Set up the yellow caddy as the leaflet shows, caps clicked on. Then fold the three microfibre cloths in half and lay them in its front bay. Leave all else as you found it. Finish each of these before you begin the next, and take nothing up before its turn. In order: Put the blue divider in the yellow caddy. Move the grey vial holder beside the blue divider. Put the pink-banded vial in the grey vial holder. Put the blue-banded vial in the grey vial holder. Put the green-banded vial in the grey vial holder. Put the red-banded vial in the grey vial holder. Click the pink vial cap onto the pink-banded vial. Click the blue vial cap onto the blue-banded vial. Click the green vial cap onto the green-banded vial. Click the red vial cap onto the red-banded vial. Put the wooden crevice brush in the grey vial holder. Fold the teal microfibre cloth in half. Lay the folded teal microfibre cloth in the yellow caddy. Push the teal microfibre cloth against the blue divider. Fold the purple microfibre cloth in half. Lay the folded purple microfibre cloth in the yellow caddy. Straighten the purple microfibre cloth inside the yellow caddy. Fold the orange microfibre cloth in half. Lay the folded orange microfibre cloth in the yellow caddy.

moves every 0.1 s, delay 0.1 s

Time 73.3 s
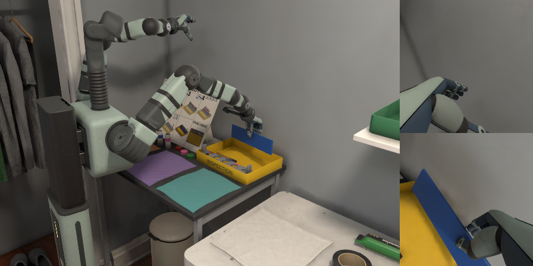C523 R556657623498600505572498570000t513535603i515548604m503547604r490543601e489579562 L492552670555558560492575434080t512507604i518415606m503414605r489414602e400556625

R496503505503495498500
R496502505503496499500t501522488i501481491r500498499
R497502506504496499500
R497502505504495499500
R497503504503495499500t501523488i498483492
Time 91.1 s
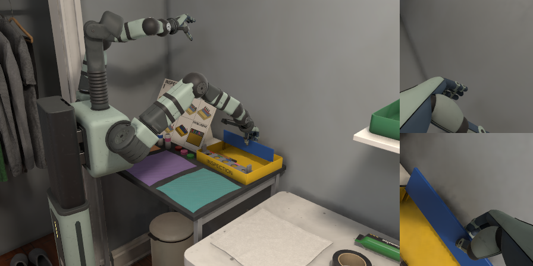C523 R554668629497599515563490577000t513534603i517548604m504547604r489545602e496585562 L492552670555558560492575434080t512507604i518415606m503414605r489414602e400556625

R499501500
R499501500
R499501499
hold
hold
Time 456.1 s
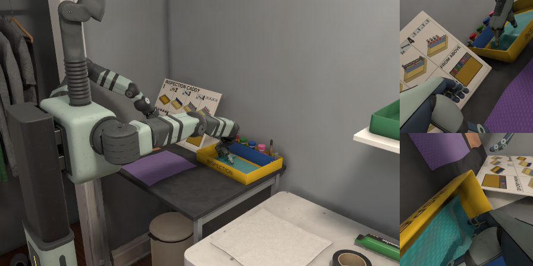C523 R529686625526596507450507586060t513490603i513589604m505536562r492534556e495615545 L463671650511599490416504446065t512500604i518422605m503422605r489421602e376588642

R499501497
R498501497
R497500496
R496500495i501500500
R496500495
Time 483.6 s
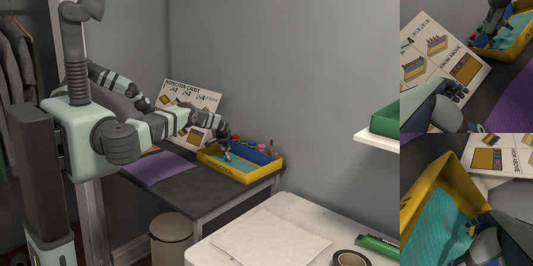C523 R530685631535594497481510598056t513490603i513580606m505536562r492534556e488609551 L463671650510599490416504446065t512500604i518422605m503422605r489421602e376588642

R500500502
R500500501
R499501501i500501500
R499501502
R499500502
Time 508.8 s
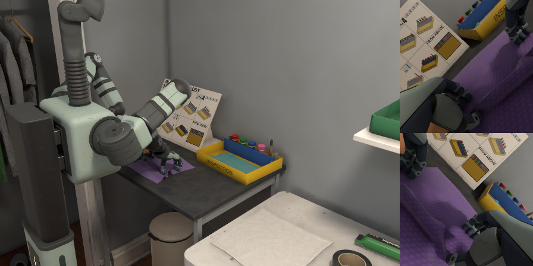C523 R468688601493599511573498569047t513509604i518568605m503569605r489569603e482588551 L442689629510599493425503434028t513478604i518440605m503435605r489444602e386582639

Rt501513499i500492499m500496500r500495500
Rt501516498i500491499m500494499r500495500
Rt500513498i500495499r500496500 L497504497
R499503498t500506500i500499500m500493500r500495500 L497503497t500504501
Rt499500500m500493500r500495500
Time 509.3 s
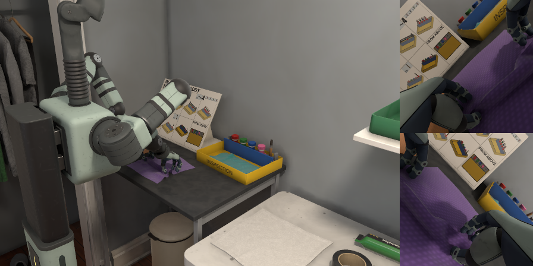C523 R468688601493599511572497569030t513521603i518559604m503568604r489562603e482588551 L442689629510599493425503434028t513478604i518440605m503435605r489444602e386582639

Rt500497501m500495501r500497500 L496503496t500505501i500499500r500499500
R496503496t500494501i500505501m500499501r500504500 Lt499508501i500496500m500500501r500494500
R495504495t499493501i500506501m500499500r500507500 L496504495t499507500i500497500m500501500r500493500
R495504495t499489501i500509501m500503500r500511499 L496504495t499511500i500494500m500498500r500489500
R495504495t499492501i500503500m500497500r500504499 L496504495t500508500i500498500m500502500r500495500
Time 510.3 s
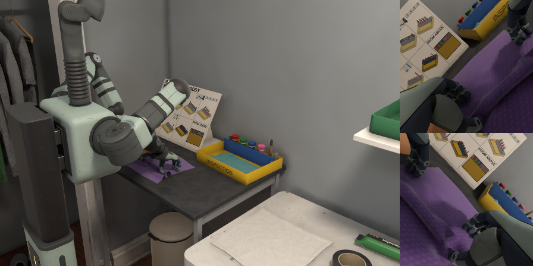C523 R467688599494599511573497569046t513512604i518570605m503573605r489570602e481588551 L441688628510599493425503434043t513486604i518431606m503430606r489431602e385582639

R494504494t500485499i500502500m500497500r500502500 L495505495t499513500i500499500m500501500r500499500
R494504494t500482499i500505500m500501500r500505500 Lt499517499i500496500m500497500r500496500
R494504494i500502500m500498500r500502500 L495505495i500499500m500499500r500499500
R494504494t500486498i500505500m500501500r500505500 L494505494t499521498i500496500m500495500r500495500
R494504494t500487498i500504500m500501500r500504500 Lt499519498i500498500m500497500r500498500
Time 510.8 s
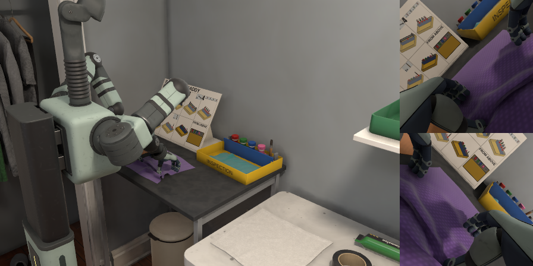C523 R465688598493599511573497569062t513500604i518574605m503576605r489575602e480588552 L440688628510599492425502434050t513490604i518427606m503428605r489427602e385582639

R494504495t500486497i500507500m500505500r500507500 L494505495t500522497i500495500m500494500r500495500
R496503496t500488496i500509500m500507500r500509500 L495505495t500522496i500495500m500492500r500495500
Rt500488495m500511500r500510500 Lt500521496m500492500
R498503498t500493497i500506499m500511501 Lt499520495m500492500
Rt500498499m500511500 Lm500494500
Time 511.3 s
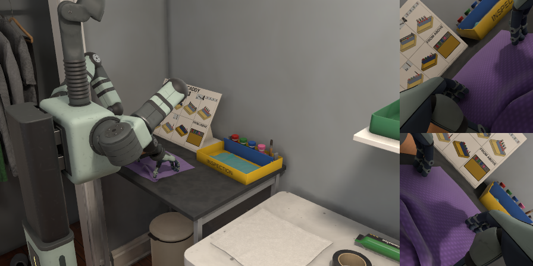C523 R464688597493599511573497569080t513483600i518586605m503583605r489587602e479588552 L440689627509599492425502434071t513505604i518421606m503420605r489421602e385582639

Rt500502501m500511500 Lt499505499m500499501
Rt500504502m500510499 Lt500483505i500505501m500506501r500504500
Rt500506502m501509499 Lt501469506i499511501m500510501r500505500
Rt501506502 Lt502460503i499516500m500513500
Rt502507502 Lt502460501i499514499m500513500
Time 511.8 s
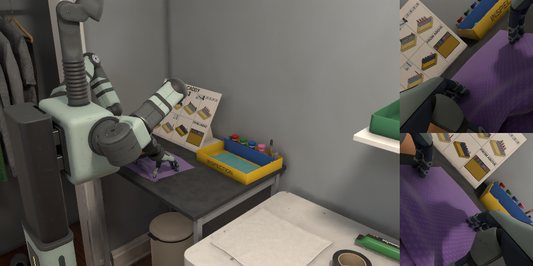C523 R463688597494599511572497569080t512486602i518588604m503589605r489589602e479588552 L439689626509599492425502434072t512508604i517428607m503419605r489424602e384583639

Rt503506502 Li500508499r500502500
Rt503506502m500504499 Lt502471497i500504499m500509500r500505500
Rt504506502m500502499 Lt501480498i500499500m500506500r500507500
Rt504507502m500499500 Lt500488498i500496500m500504500r500507500
Rt503508502 Li501497500m500504500r500507500
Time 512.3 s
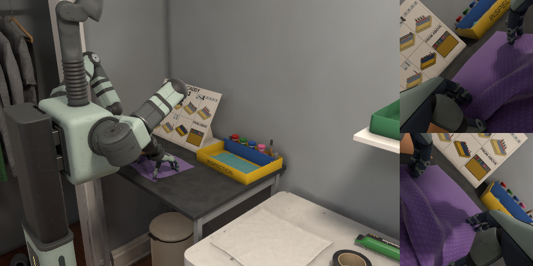C523 R463688597493599510572498569080t515489603i518588604m504594605r489589602e480589552 L438688626508599491425500434044t513492605i517439605m504430605r489430602e385582639

Rt501508502m499499501 Lt500492499m500504500r500506500
Rm499498501 Lt500493500i500499500r500505500
Rt500507502m499497501 Lt500494500
Rt500507501 L500504500t500494500i500498500
Rm500497500 Lt500495500
Rm500496500 Lm500501501
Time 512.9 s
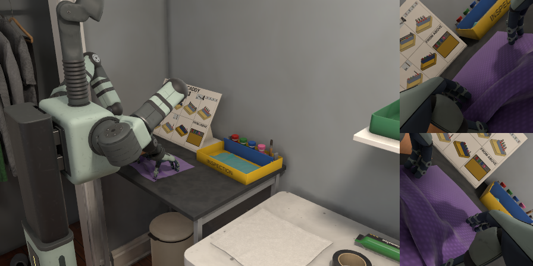C523 R464688597493599511572498569080t516493604i518588604m503592605r489589602e480588552 L439689626509599492425501434048t513495605i517435605m504433604r489438602e385582639

Lt500495500i500499500
Rm499496501
Rt499502500m499495501 Lt500495500
Rt499500499
Rm500494502 Lt499496500
Rt499500499m500493502 Li500499500
hold
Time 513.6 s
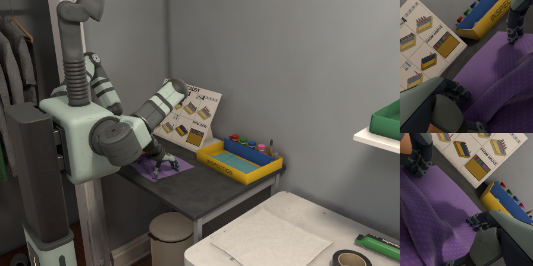C523 R464688597493599511572498569080t515494603i518588604m503591605r489589602e480588552 L439688626509599492425501434049t513495604i518434605m504434605r489438602e385582639

Rt500501500
Rm499493501
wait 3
Rt499502500m500493501
Rm500492501
hold
hold
Rt498501501
hold
Rm499492501
hold
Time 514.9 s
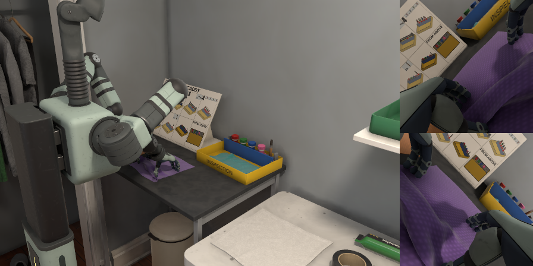C523 R464688597493599511572497569080t515494603i518588604m504589605r489589602e480589552 L439688626509599492425501434049t513495604i518433605m504434605r489438602e385582639

Rt498501500
Rt498501500
Rt497501500m500492502
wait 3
Rm500493501
hold
hold
Rt497501500
hold
R499498497e501497500 L499499499e501499502
R499490497e501489500 L499491499e501491502
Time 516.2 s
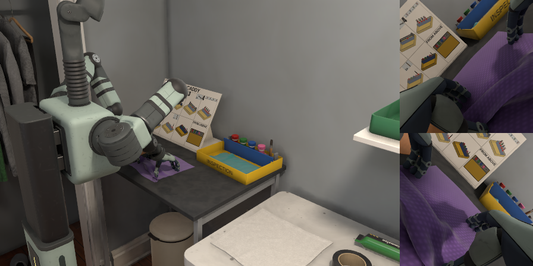C523 R464688597494599511573497569080t513494603i518588604m503588606r489589602e479588552 L439688626509599492425501434049t513495604i518433605m504434605r489438602e385582639

R499481498t499499501m500497500e502482500 L500482499e501483501
R499477498t501497501m500504499e501479499 L500477498t500501500i500495500m500494500r500489500e501478500
R500479498t501496500m500506499e501480500 L500478497t500505500i500491500m500491500r500487500e501480500
R500486498e501487500 L500485498t500509500i500489500m500488500r500486500e501487501
Rm500503500 Li500492500m500491500r500490500e501495501
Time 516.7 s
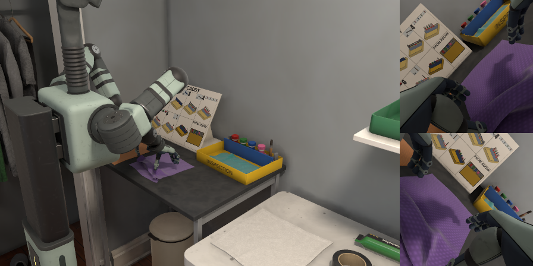C523 R464678597493599511572498569080t512491604i518588604m503587606r489589602e480579552 L439679626509599492425501434055t512494604i518427605m504427605r489428602e385573639

hold
Rm500501500
Li500499500
L499499498
B498500500
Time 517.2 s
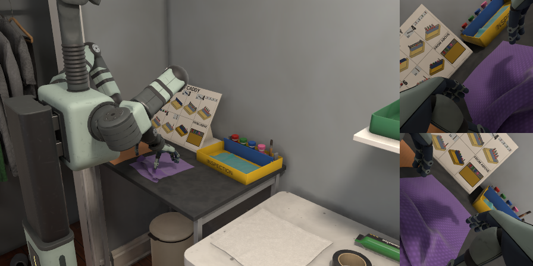C523 R464678597493599510572498569080t512490604i518588604m503589606r489589602e480578552 L439678626509599492425501434068t512501604i518421605m504420605r489420603e385572639

R500499499 B489500500
B477500500
B472500500
B479500500
hold
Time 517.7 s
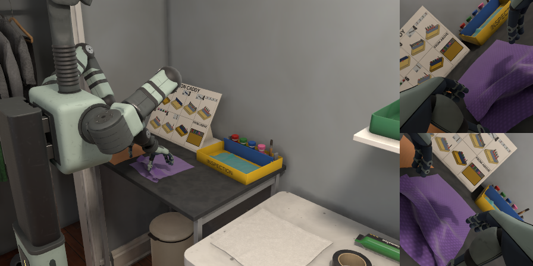C523 R456677591493599511572498569080t512490604i518588604m503589606r489589602e474577547 L431678620509599492425501434068t512501604i518420605m504420605r489420603e378572634

hold
hold
hold
hold
hold
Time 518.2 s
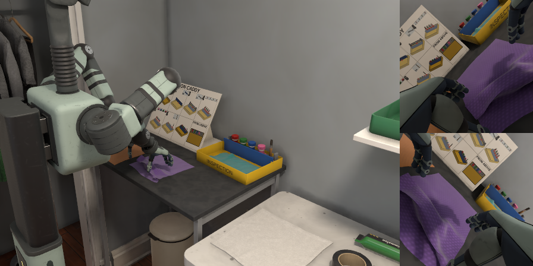C523 R457678591492599510573499569080t512490604i518588604m503589606r489589602e473578546 L432679621508599491425501434068t512501604i518420605m504420605r489420603e378572633

hold
hold
hold
hold
R499500500501499499500 L500500500t500501500i500499500m500499500r500499500
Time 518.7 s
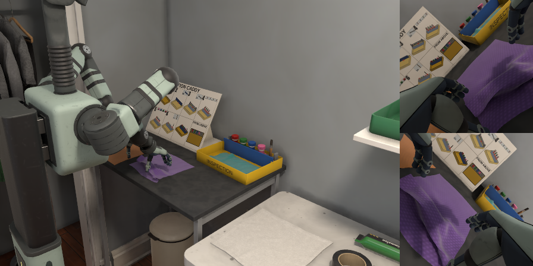C523 R456678591493599510572498569080t512490604i518588604m503589606r489589602e472578546 L431679620509599492425501434068t512501604i518420605m504420605r489420603e377572633

R499500501m500499500e505506499 L500500501501499499500t500502500i500498500m500498500r500498500
R500501502501498499500i500501500m500501500e509511498 L501501503502498498500t500503500i500497500m500497500r500497500
R502503504502497498500i500499500m500499500e507511499 L503502505503497497500t500502500i500499500m500499500
R502504506503497497500t501499500i500501500m500501500r500501500e505511500 L504503506503497497500t500504500i500496500m500496500r500496500
R502504506503497497500t501500500i500499500m500499500r501500500e505511500 L503504507503497497500t500502500i500499500m500498500r500498500
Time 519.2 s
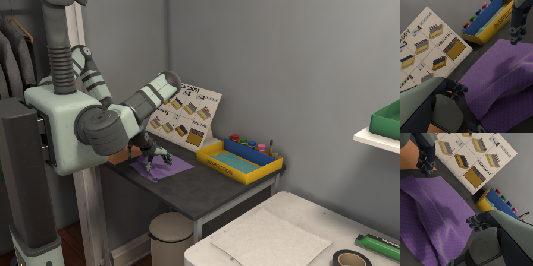C523 R457679593495599513570494571080t512490603i518588605m503588606r489589602e474581546 L432680622512599495428505431073t512504604i518418605m504418605r489417603e377574634

R501504506503496497500t500499500i500501500m500501500r500501500e502508501 L503504507503496497500t501504500i500496500m500495500r500495500
R501505505503496497500e501507501 L503505506503496497500t501502500i500499500m500498500r500498499
R501506503i500501500e503509500 L503506504t500504499i500495499m500495500r500495499
R501508501e505512499 L501507503501499499500t500503499
R500508500e506513498 L501508501
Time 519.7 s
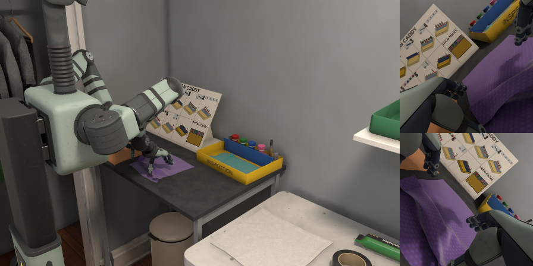C523 R458682596499599517566488575080t512489603i518589604m503589606r489590602e476586546 L434683626516599500432511428081t513509604i518412605m503412606r489412602e378579635

R500507499e505512499 L500508500
R500505499e504508498 L500506499
R500504498 L500503499
L500501498
L500500498
